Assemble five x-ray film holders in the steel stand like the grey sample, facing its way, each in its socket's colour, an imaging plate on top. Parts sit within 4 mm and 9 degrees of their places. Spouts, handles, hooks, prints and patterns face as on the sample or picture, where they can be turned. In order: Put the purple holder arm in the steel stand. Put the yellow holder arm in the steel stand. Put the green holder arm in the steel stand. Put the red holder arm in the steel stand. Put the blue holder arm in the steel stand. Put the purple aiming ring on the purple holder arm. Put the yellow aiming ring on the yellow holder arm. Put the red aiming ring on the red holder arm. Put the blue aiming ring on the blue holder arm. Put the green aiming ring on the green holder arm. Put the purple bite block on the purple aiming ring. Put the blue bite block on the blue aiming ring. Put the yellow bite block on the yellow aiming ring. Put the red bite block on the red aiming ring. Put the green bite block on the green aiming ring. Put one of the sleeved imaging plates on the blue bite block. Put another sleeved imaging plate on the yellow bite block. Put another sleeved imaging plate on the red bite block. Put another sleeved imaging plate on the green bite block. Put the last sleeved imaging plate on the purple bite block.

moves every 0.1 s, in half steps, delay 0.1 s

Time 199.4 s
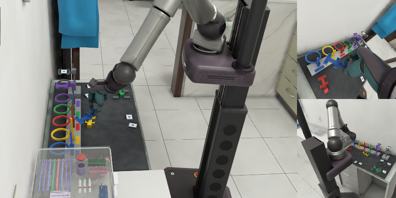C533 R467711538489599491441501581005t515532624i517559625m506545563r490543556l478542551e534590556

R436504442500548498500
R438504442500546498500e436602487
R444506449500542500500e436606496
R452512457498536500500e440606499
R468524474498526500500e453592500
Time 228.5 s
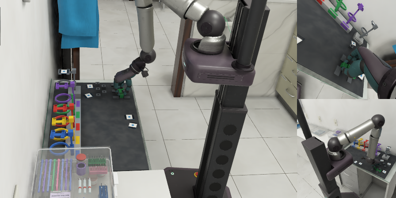C533 R491752640498600507402499482006t515531624i516560625m506544572r490540564l478540558e506614650

Rt501510497i502490497m500500497r500500497l500500498
Rt501512497i502488497m500500497r500501498l500501498
Rt501513497i501487496m500500497r500501498l500501498
Rt502514496i502486495r500501498l500501498
R504492499t502515495i503485494m500501498r500501498l500501498
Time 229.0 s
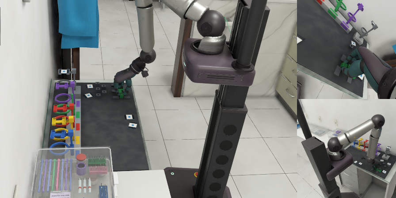C533 R491752640498600507402499482005t515531624i516559625m506544567r490541560l479540554e506614650

R502472500500498500500t502516495i503484494m500501498l500501498
R494452491500490500500t502518494m500501498r499501498
R481436478500478500500
R470432466500468500500
R462430457500460500500
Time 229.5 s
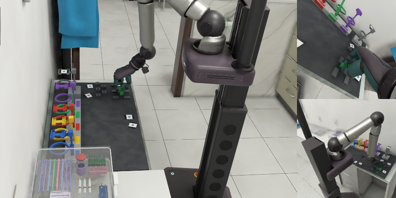C533 R490746639498600507403499477006t515531624i517559625m506545564r490542557l478542552e509607649

R459432454500456500500
R459432454500454500500
R459432454500454500500
R457430454500454500500
R457432454500456500500
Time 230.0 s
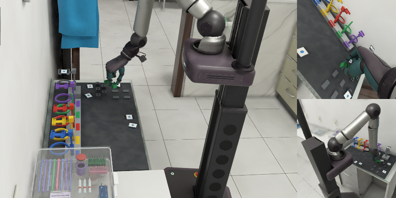C533 R481731629496600506415499448006t515531624i517559625m506545564r489542557l478542552e516592646

R458432456500456500500
R457436454500456500500
R455442453500454500500
R456450448500454498500
R453456445500454498500t502517494i502483493m500500499r500501499l500500499
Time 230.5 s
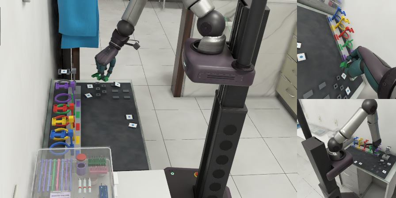C533 R471717619494600504436499423006t515531624i517559625m506545564r489542557l478542552e522584643

R453464443500454498500
R451470443498454500500
R448478442498454500500
R446486440500454500500
R443492437500454500500
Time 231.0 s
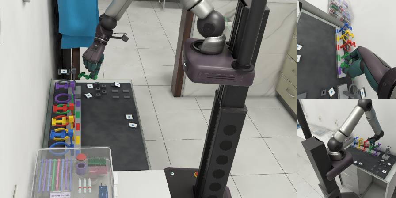C533 R460710607493600501466499406006t515531624i516558625m507545563r490543556l478542551e516584629

R441498435500456500500
R439502436500456500500e451554464
R439504436500456500500
R444508441500458500500
R454512449500464500500
